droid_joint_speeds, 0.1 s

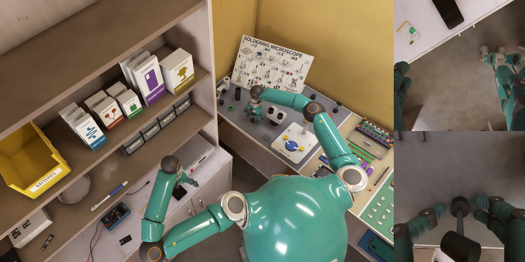R joints 113 28 -99 51 -69 75 5, 620 -43 20, 0 1 -100, -78 -62 -1, 37, tips 0 -27 145, 12 27 147, -12 27 147. L joints 124 138 -81 138 -63 103 -62, 223 421 205, 0 0 -100, 0 -100 0, 126, tips 0 75 145, 12 -74 147, -12 -74 147. Torso joints 431. Base. Camera -253 332 1350, 55 -3 -84, -19 -98 -9

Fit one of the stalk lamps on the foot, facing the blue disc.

[-0.01, -0.01, 0.00, -0.02, 0.00, 0.00, -0.01, 0.71, 0.000, 0.000, 0.000, 0.000, 0.000, 0.000, 0.000, 0.000, 0.000, 0.00, 0.00, 0.00, 0.00, 0.00, 0.00, 0.00, 0.00, 0.000, 0.000, 0.000, 0.000, 0.000, 0.000, 0.000, 0.000, 0.000, 0.000, 0.000, 0.000, 0.00]
